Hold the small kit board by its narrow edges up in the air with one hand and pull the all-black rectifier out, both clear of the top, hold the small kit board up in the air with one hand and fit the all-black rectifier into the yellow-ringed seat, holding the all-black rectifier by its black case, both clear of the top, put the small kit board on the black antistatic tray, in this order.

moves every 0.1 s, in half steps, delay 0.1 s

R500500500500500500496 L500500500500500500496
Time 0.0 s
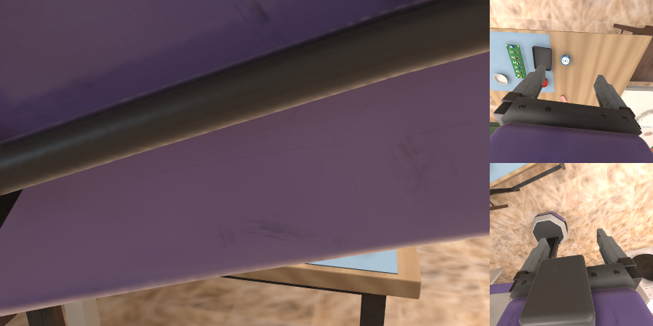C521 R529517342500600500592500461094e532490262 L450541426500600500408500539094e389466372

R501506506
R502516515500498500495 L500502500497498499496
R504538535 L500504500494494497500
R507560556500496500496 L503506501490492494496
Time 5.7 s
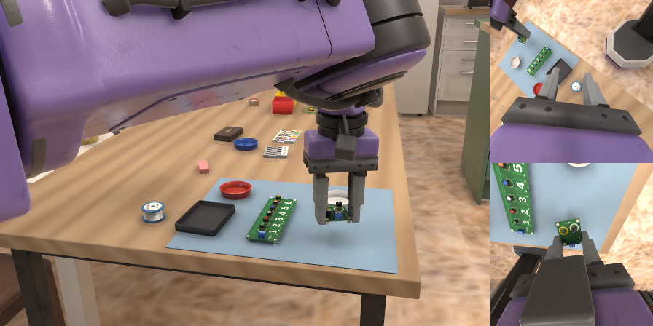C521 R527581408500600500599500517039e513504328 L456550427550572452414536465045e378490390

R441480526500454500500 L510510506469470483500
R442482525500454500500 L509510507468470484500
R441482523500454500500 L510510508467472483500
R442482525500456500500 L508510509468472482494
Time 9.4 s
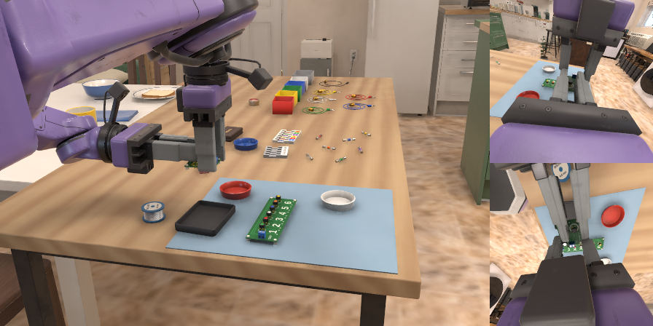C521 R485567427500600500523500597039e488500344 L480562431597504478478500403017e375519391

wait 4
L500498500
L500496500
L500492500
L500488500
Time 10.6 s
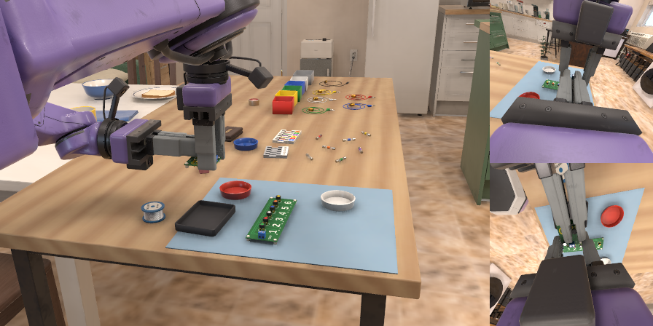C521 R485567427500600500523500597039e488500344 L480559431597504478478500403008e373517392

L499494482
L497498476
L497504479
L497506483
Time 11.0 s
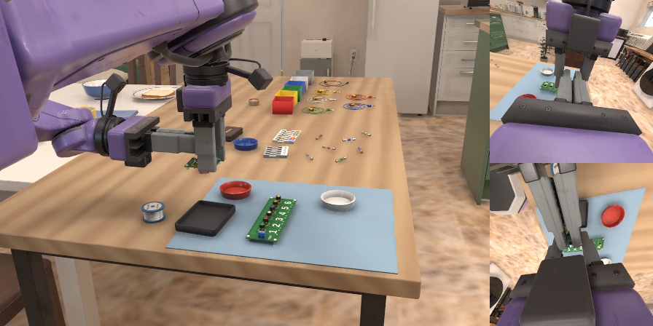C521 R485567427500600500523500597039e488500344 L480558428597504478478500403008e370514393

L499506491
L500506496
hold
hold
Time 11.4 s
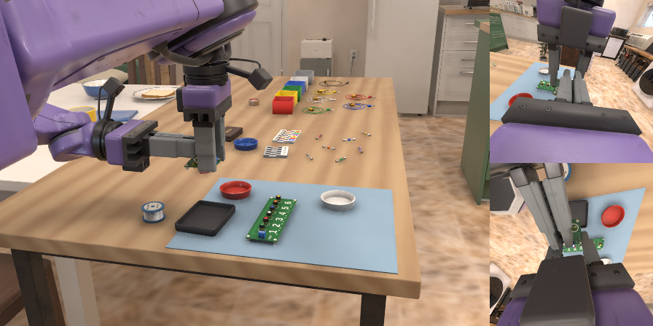C521 R485567427500600500523500597039e488500344 L480559426597504478478500403008e370514394

hold
L498500501
L498502501
L498504501
L500506500
L500508500
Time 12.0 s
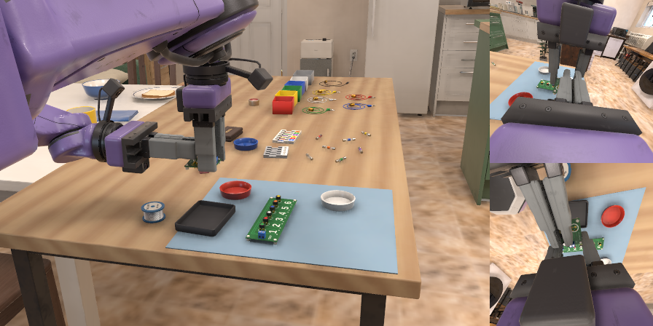C521 R485567427500600500523500597039e488500344 L480560426597504478478500403008e370514393

L500510500
L500514500
L500516500
R499496498 L500516500
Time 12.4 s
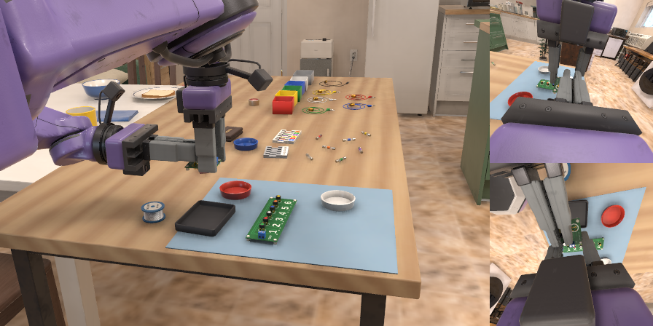C521 R485568427501600500523500597039e488500344 L480561426597503477477500403008e371516393

L499518498
L499520498
L499522498
hold
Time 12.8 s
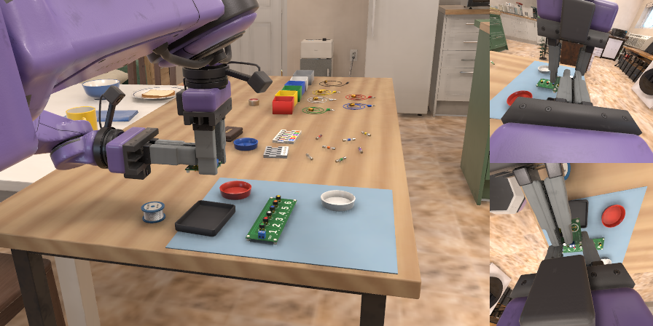C521 R485568427501600500523500597039e488501344 L480562426597502477477500403008e371518392

hold
hold
L500506500
L500500500
L500494500
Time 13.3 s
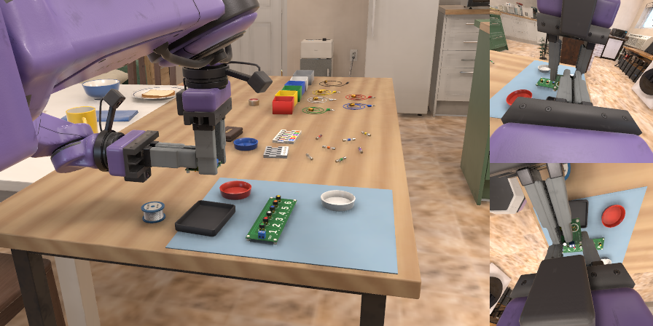C521 R485568427501600500523500597039e489500344 L480563426597502477477500403008e371518392

L499492498
L499492498
hold
hold
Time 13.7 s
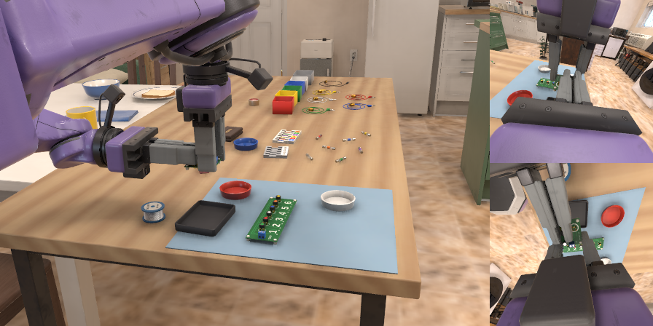C521 R485567427500600500523500597039e489500344 L480561426597504478478500403008e370516393

hold
L500498500500500500510
hold
hold
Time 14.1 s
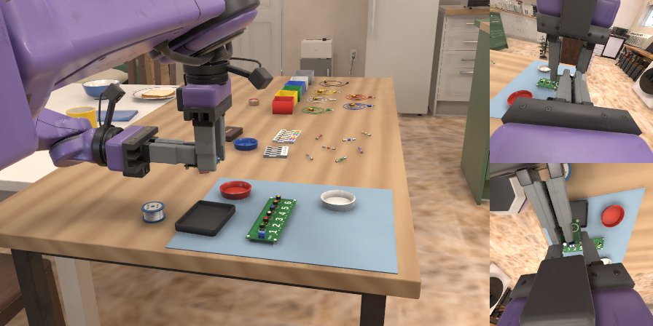C521 R485567427500600500523500597039e489500344 L480561426597504478478500403018e370515393

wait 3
L500502500
hold
L500502500
L500502500
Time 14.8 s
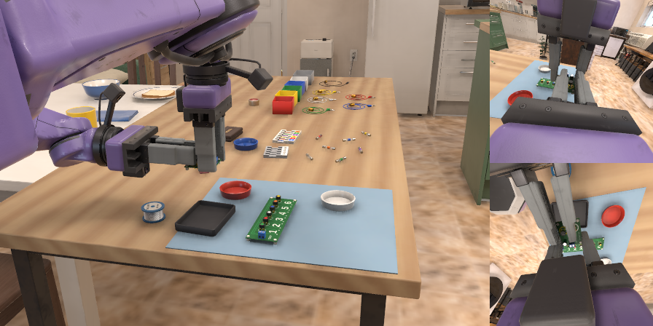C521 R485567427500600500523500597039e489500344 L480561426597504478478500403018e370516393

L500502500500500500482
hold
L500500500
hold
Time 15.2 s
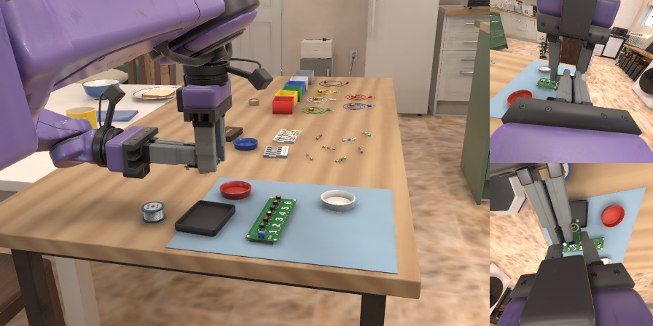C521 R485567427500600500523500597039e489500344 L480562426597504478477500403008e371516393

hold
L500502500
L500506500
L500512500
L502514499500500500500
L502518499
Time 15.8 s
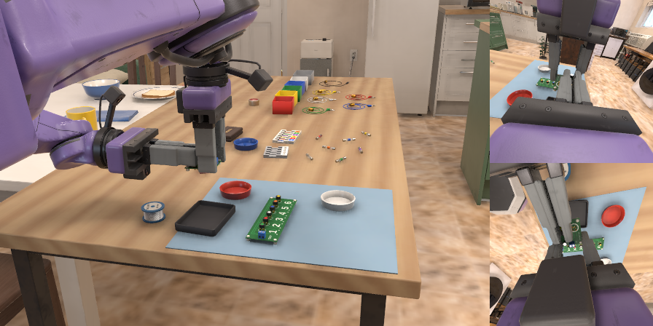C521 R485568427501600500523500597039e489500344 L480563426597503477477500403008e371517393

L502518499
L500518500
L500516500
hold
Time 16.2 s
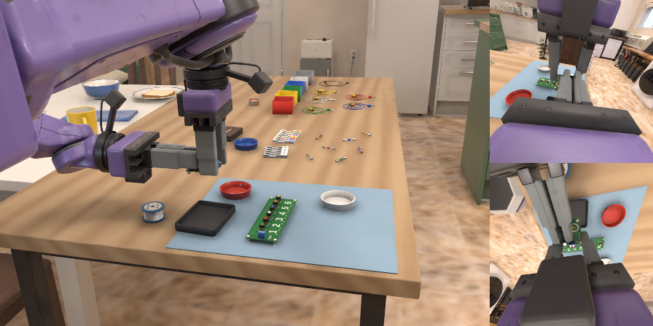C521 R485569427501600500523500597039e489501344 L480564426597502477477500403008e372519392

hold
hold
L499508498
L499504498
L499498498
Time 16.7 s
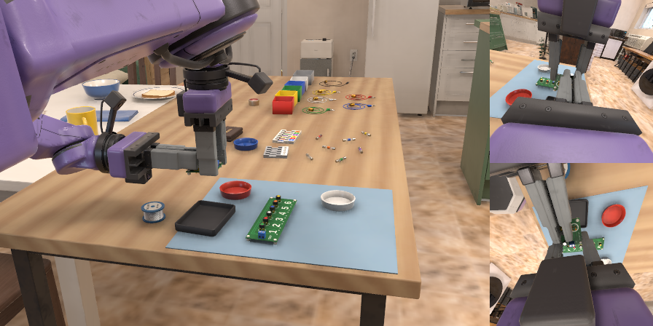C521 R485569427501600500523500597039e489501344 L480564426597502477477500403008e372519392

L499494498
L500492500
L500492500
L500494500
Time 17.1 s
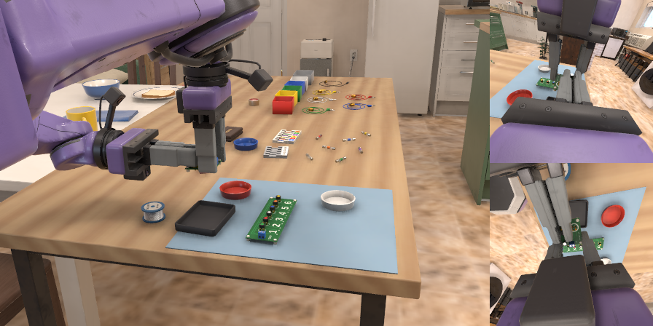C521 R485567427500600500523500597039e489500344 L480562426597503477477500403008e371517393

hold
hold
hold
L500498500500500500510
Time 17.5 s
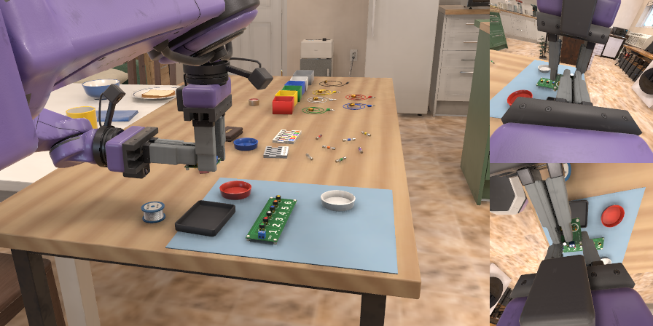C521 R485567427500600500523500597039e489500344 L480562426597504477477500403010e370516393

hold
hold
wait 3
L500500500500500500482
hold
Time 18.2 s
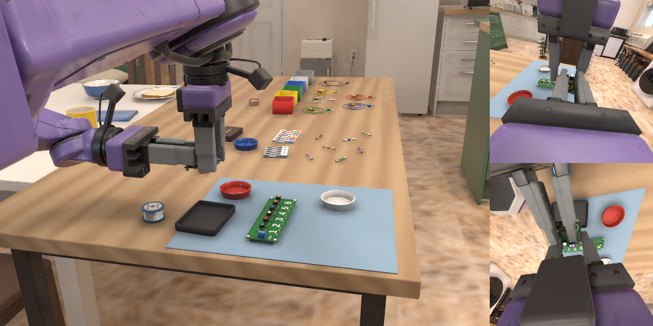C521 R485567427500600500523500597039e489500344 L480561426597504477477500403018e370516393

hold
L500500500
L500502500
L500504500
L502510499
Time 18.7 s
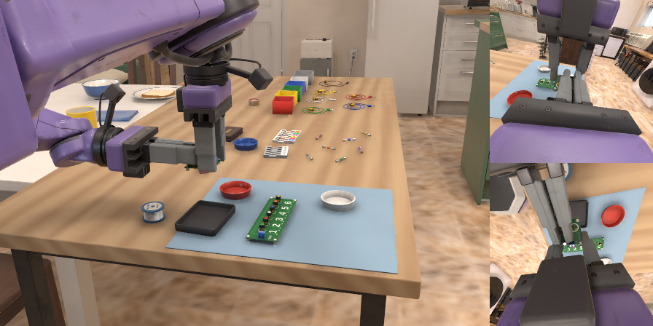C521 R485567427500600500523500597039e488500344 L480562426597504477477500403008e371516393

L502514499
L502520499
L501522497
L501524497
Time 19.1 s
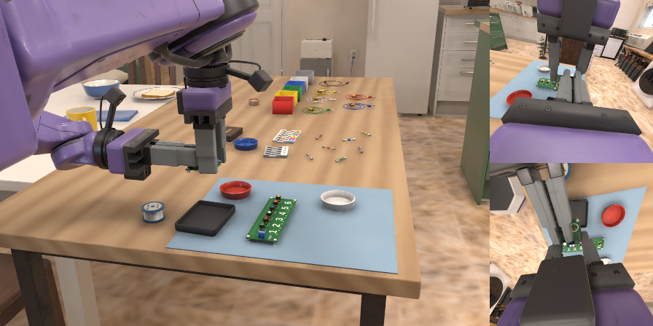C521 R485568427501600500523500597039e488501344 L480563426597502477477500403008e372518392

L501524497
L501522497
hold
L500512500
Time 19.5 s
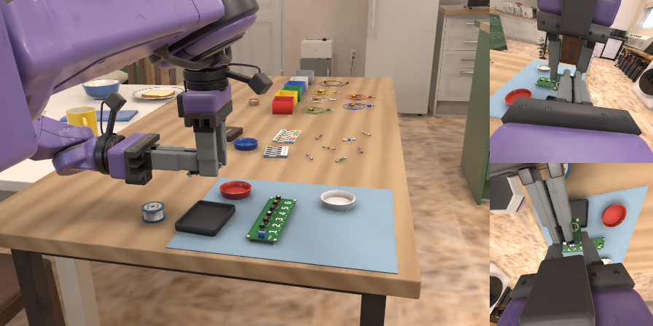C521 R485569427502600500523500597039e488501344 L480564426597502477477500403008e372520392

L500504500
L500496500
L499488498
L497486499
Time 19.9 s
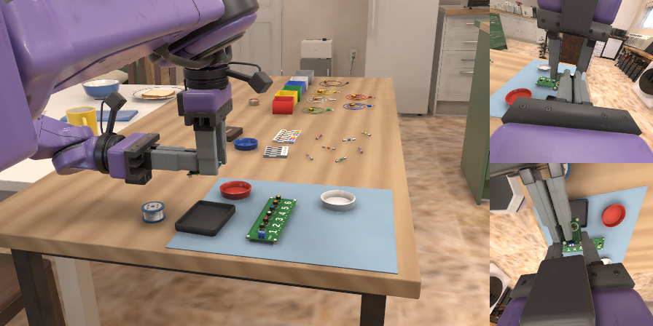C521 R485568427501600500523500597039e489500344 L480564426597503477477500403008e371518392

L500484500
L500488500
hold
hold
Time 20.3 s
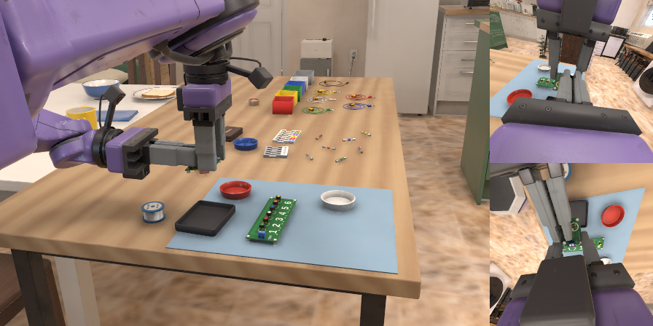C521 R485566427500600500523500597039e489500344 L480562426597504477477500403008e370516393

hold
L500494500501500497510
hold
hold
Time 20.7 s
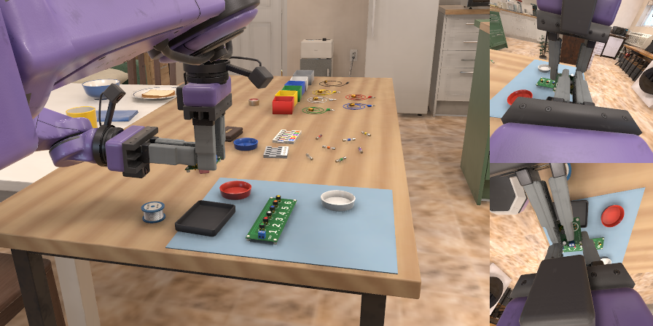C521 R485567427500600500523500597039e489500344 L480561426597504477477500403018e370516393

hold
L500502500
hold
hold
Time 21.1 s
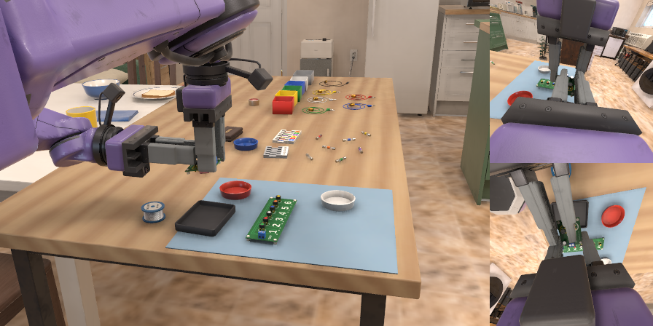C521 R485567427500600500523500597039e489500344 L480561426597503477477500403018e370516393

hold
L494498501
L483496503500500500507
L460490507
L438486513500500500511
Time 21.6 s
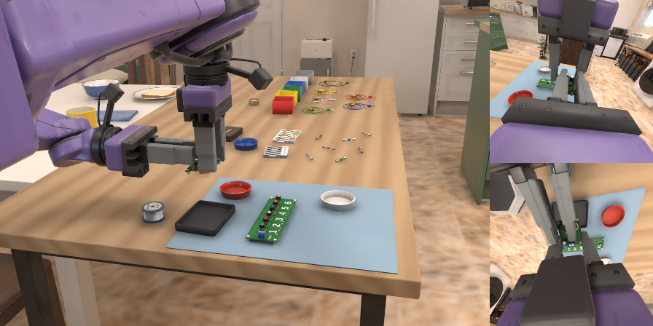C521 R485567427500600500523500597039e489500344 L477561427597503477477500403025e368515394

L415480517e434460518
L405476521
L417478516
L442482511
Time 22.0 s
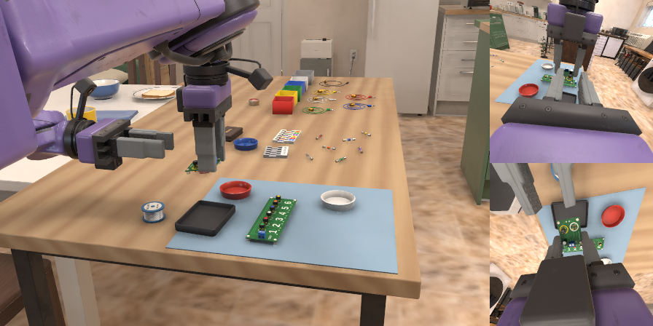C521 R485567427500600500523500597039e489500344 L463557430597503478478500402030e355508397

L470490504
L488496503
hold
hold
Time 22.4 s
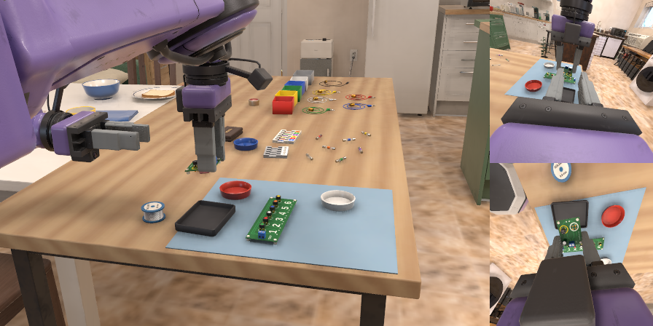C521 R485567427500600500523500597039e489500344 L458556431597503477477500403030e352507397

hold
R500510500502502503500
R499526498501506506500
R497552499502512515500
